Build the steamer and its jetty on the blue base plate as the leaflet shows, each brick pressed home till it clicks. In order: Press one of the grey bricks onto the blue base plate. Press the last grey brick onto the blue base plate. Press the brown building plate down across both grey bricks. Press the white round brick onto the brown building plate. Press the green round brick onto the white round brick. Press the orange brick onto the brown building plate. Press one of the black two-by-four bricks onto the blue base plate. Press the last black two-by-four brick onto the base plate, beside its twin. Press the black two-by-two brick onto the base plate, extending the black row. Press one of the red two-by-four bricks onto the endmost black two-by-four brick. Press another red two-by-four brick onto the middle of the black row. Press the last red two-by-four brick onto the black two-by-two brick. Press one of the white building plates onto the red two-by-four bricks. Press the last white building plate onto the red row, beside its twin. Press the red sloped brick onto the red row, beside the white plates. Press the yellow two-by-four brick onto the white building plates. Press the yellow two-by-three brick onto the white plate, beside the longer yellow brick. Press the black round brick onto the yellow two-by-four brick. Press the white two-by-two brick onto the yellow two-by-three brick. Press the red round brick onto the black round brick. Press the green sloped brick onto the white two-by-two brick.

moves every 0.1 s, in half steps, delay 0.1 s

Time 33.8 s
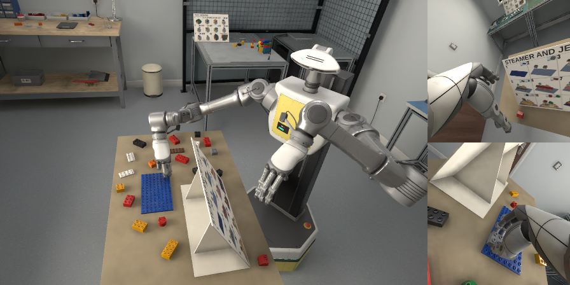C536 R463707474501600501520500402025t515529634i527570635m508571635r489546560e488686573 L554636389500600500571500571104t509510633i525388635m507387635r489387631e650625387

Rt505542481
Rt505542481
Rt505542481
R501502502498502501500t505542481
R501506504498506501500t505542481
R501508504498508501500t505542481
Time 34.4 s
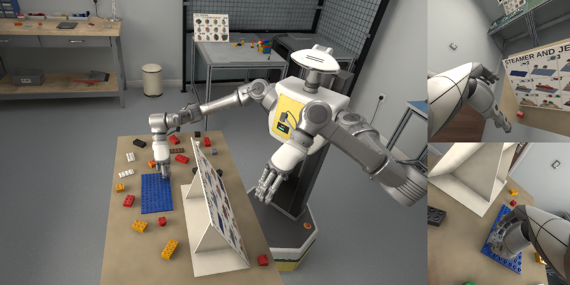C536 R462708474500600500519500402025t515529634i527570635m508571635r489546560e489688573 L554636389500600500571500571104t509510633i525388635m507387635r489387631e650625387

R501506502t505542481
R501504502t505542481
R503504501t505542481
R501506502t505542481
R501510502t505542481
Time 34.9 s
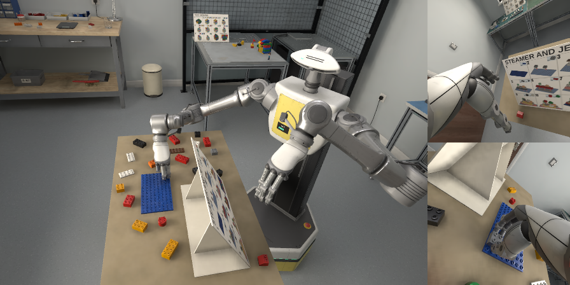C536 R462710474499600499516499401025t515529634i527570635m508571635r489546560e489689574 L554636389500600500571500571104t509510633i525388635m507387635r489387631e650625387

R503514501t505542481
R503518501t505542481
R501518502t505542481m498479490
Rt505543481
Rt505543481
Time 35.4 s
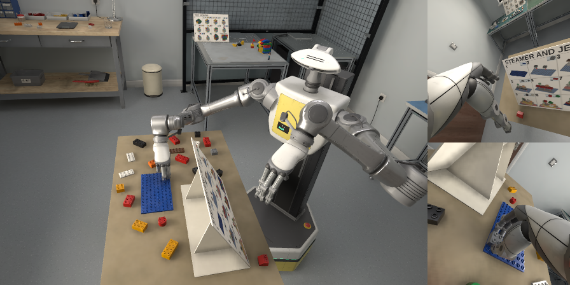C536 R462711474499600499516499401025t515529634i527569635m508570635r489546560e490689574 L555636389500600500571500571104t509510633i525388635m507387635r489387631e650625387

Rt505543481
Rt505543481
Rt505543481
Rt505543481 Lr500509501
Rt505543481 Lr499540495
Rt505543481 Li501500500r500566467
Rt505543481 Lr500555446
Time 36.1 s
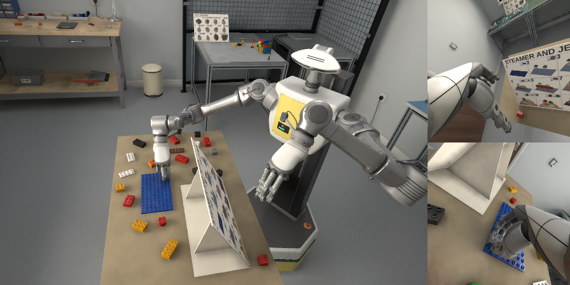C536 R462711474499600499516499401025t515529634i527569635m507570635r489546560e490689574 L555636389500600500571500571104t509510633i525388635m507387635r488415630e650625387

Rt505543481 Lr502526452
Rt505543481 Lr501503474
Rt505543481 Lr501500491
Rt505543481 Lr500500495
R501510502t502523493i497489496m499489496 L502510499500496500500t501495501i500504501m500503500
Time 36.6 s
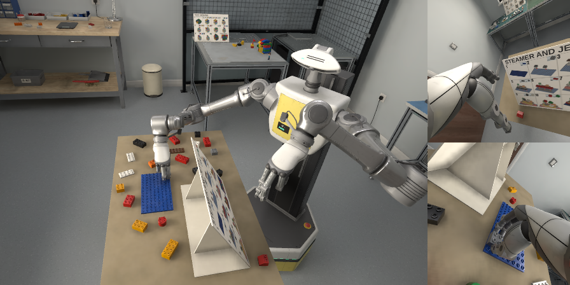C536 R462711474499600499516499401025t515529634i527569635m507570635r489546560e490689574 L555636389500600500571500571104t509510633i526388635m507387635r489457573e650625387

R501502502t500499500i500499500m500499500 L504530495500488500500t501491501i500508501m500507500
R501500502i500501500m500501500 L509554492500480500500t502489500i500510500m500510500
R501500502 L512574489500472500500t502490500i500510500m500511500
R502492503t500501500 L515586490500468500500t502491500i500509500m500511500
R501478502i500501500m500501500 L515594490500466500500t502491500i500510500m500511500
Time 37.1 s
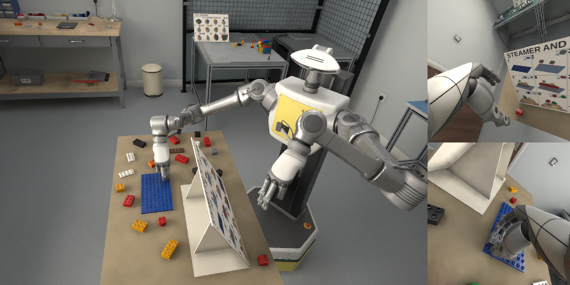C536 R462711474500600499516499401029t515526634i526571635m507572635r489546560e490689574 L556648387500600500558500581080t511497634i526401636m506400635r489457571e652632386

R494460502t500497500i500504500m500504500r500500501 L516600487500466500500t502490500i500510500m500511500
R481446501t499494500i500509500m500509500r500498505 L516600487500464500500t502489500i500510500m500510500e503534498
R465438502r500497507 L516602487499464498500t501496500i500504500m500505500e501522497
R451434502502500499500t500497500i499505500m499504500r500497507 L516600487499464498500t500497500i500504500m500505500e493530500
R443442502r500499506 L514600488500464500500t500497500i500504500e491548501
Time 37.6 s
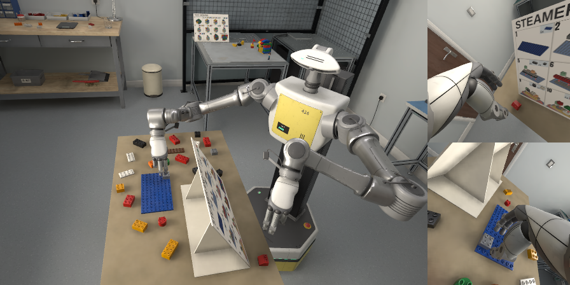C536 R457699475500600499516499401044t514520634i526580635m507580635r489544566e485680571 L560674384500600500530500595054t513484634i526414636m506414635r489457571e653641385

R447458500t500501500 L514598488500466500500t500491499i500506499m500505499r500500499e487540502
R462474501 L513590491500468500500t500501500i500502500m500501500r501500500e487524502
Rr500500501 L513578491499472498500t500499500i500501500m500501500r500500501e485526503
R498494501 L510564493500476500500t500502500i500499500m500499500r500500501e483534504
R503498501 L507550496498482501500e488530503
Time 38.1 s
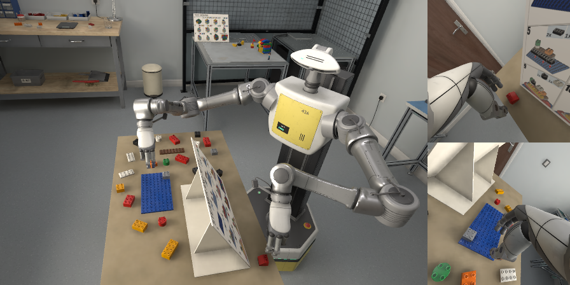C536 R447692475500600500516500401043t514521634i525580635m507580635r489543571e483675567 L562697381500600500502500600047t513481634i526418636m506418635r489457571e650650386

L505534497498486501500e488524503
L504514499
hold
hold
hold
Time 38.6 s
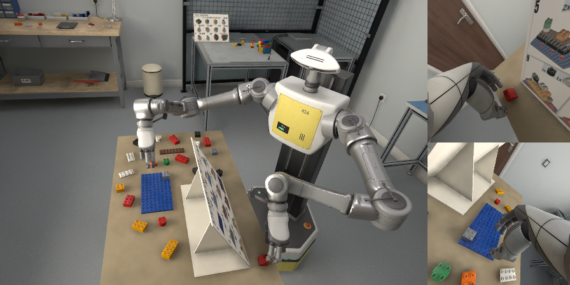C536 R447692475500600500516500401043t514521634i525580635m507580635r489543571e483675567 L563703380500600500494500600047t513481634i526418635m506417635r489457572e649653386

hold
hold
R502498499 L504496499
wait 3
L496508491500502500500
L491518479
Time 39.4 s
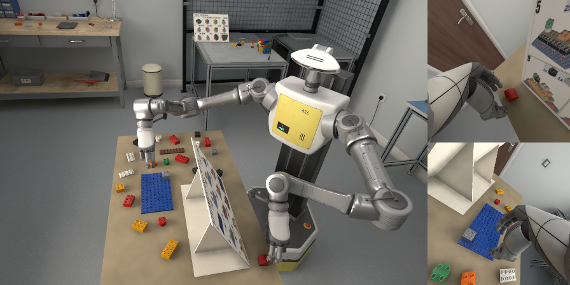C536 R447692474500600500516500401043t514521634i525580635m507580635r489543571e483675567 L563703380500600500494500600047t513481634i526418635m506417635r489457572e650653386

R503498501 L490526478
L493526486t500499500i500502500m500501500
L497526495t501496500i500505500m500504500
L500526500
L503522501t501496500i500505500m500504500
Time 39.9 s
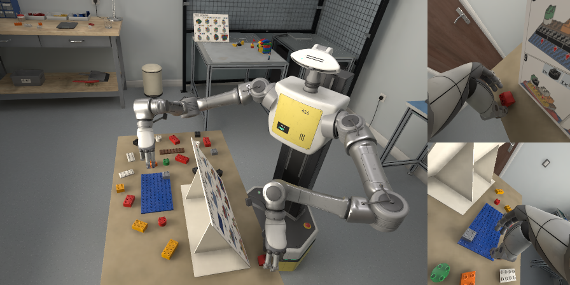C536 R447692474500600500516500401043t514521634i525580635m507580635r489543571e483675567 L561710376500600500495500600042t514479634i526421635m506419635r489457572e648656387

L503514501t500497500i500505500m500504500
L503506501500502500500t500497500i500505500m500504500
Li500505500m500504500
Lt500497500i500505500m500504500
L501500502i500505500m500504500
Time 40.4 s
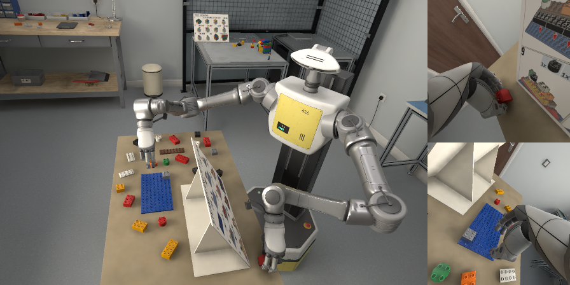C536 R447692474500600500516500401043t514521634i525580635m507580635r489543571e483675567 L561713376500600500496500600032t514475634i526428635m506426635r489457572e649657387

Lt500501501i499500500m500504501
Lt500502500m500504500
L503502501i500499500m500505500
Lt501489498i500506499m500503499r500500499
Lt503474494i499513497m500508497r500500497
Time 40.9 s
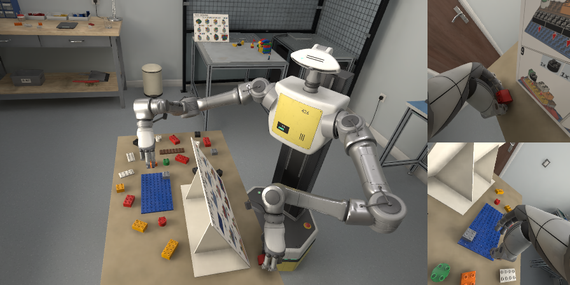C536 R447692474500600500516500401043t514521634i525580635m507580635r489543571e483675567 L561713376500600500496500600030t514477634i525429636m506431635r489457572e649658387

Lt503471492i498513496m500509495
L500498500t503468489i498516494m500513493r500500497
Re491474511 Lt503469489r500500497
Re483444528 Lt503470489r500500497
Re480424535 Lt502472490i496522492m500505499r500500497
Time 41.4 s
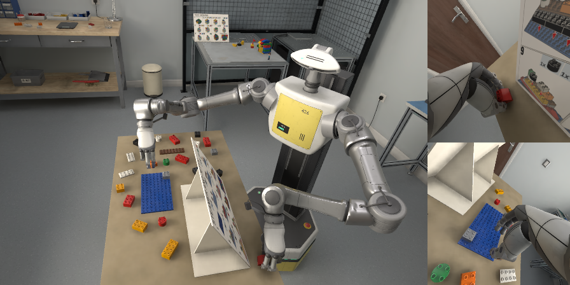C536 R447692474500600500516500401043t514521634i525580635m507580635r489543571e481670570 L561713376500600500496500600018t516468633i527428636m507439631r489457567e649658387

Re484424530 Lt502473491i495524492m500501502r500499497
Re487424523 Lt502474491i495525492r500499497
Re491426518 Lt502473490r500499497
Re492428510 Lt502474490i495525491
R503496501e496428508 L503500501t502472489i494527490m500501499r500499498
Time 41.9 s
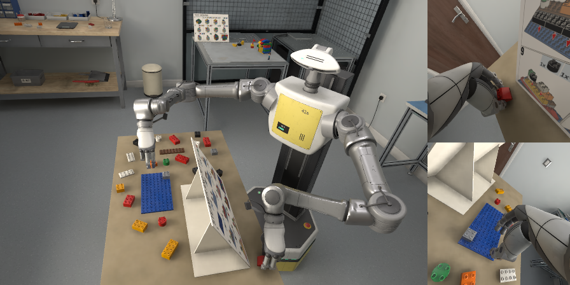C536 R447692474500600501516501401043t514521634i525580635m507580635r489543571e478650577 L561713376500600500496500600017t516468633i528428636m506440632r489455562e649658387

Re497436502 Lt502474490i494526490
R501496502 Lt502471488i495528489r500498499
Re498486494 Lt503468486i495529488m500503499
Lt503468486
Lt503467486i494530488
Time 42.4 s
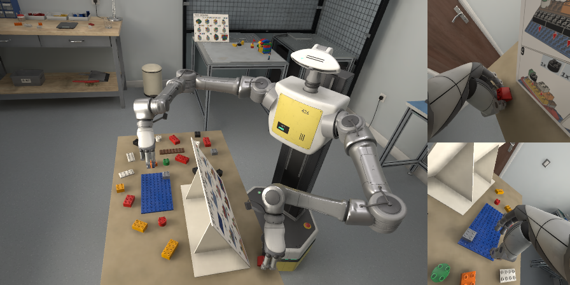C536 R447692474500600500516500401043t514521634i525580635m507580635r489543571e478641578 L561713376500600500496500600017t516467633i526427636m506440632r489453560e649658387

Lt502472489i498529489m500499500
Lt501481494i499519494
L503498501t500495499i498504499m500501500
Lt500501500i497499500m500501500
Li498499500m500499500
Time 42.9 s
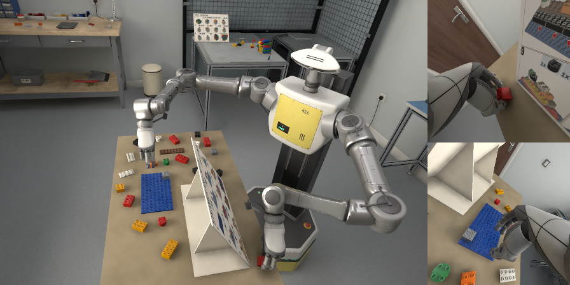C536 R447692474500600500516500401043t514521634i525580635m507580635r489543571e478641578 L561713376500600500496500600019t516468633i526426637m506440632r489453560e649658387

hold
Lt500500499i499499500m500498500
L501496502t500503499i499497499m500496500
Lt499508500i499494499m500486502r500502504
Lt498510501i500492499m500482503r500501506
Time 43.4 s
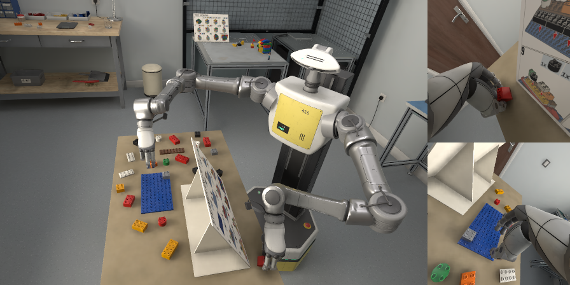C536 R447692474500600500516500401043t514521634i525580635m507580635r489543571e478641578 L561713376500600500496500600025t515471632i524423636m506436632r489453561e649658387

Lt499508501i501495499m501485502r500501506
Li502499500m501492501r500501506
Lt500502501
Lr500501503
L500500500500504500500i500501500r500501502
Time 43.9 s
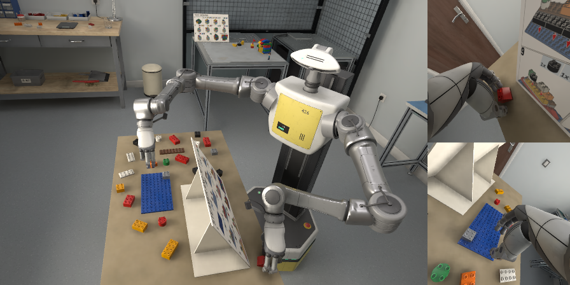C536 R447692474500600500516500401043t514521634i525580635m507580635r489543571e478641578 L561713376500600500496500600046t513481634i526417636m507419635r489456570e649658387

L497500499500516500500
L494498499500528500500e517486496
L494498499500532500500
L494498499501526502500
L497498499501514502500
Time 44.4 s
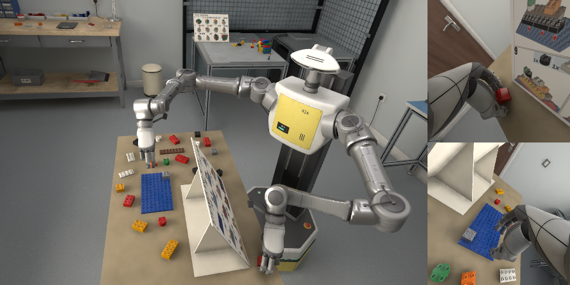C536 R447692474500600500516500401043t514521634i525580635m507580635r489543571e478641578 L560713375501600500514500599046t513481634i525418636m507419635r489457571e652655386

hold
hold
Lt501497500i500503500m500501501
Lt501494500i500505500m500504501
Li500505500
Lt501495500i500505500m500506500
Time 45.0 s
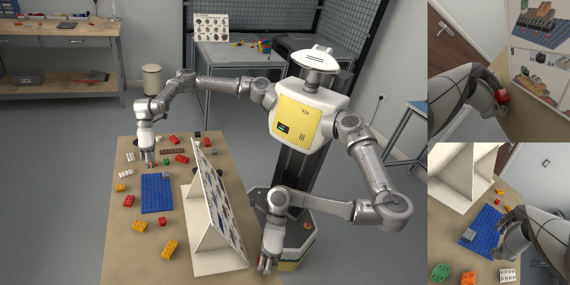C536 R447692474500600500516500401043t514521634i525580635m507580635r489543571e478641578 L559713375500600500518500598039t514477634i525422636m507421636r489457571e653655386

Lt501496500i500506500m500506500
Lt501496500i500506500m500506500
Lt501496500i500506500m500506500
Lt500498499i500502499m500502499
Lt502480494i499509497m499509496r500500498
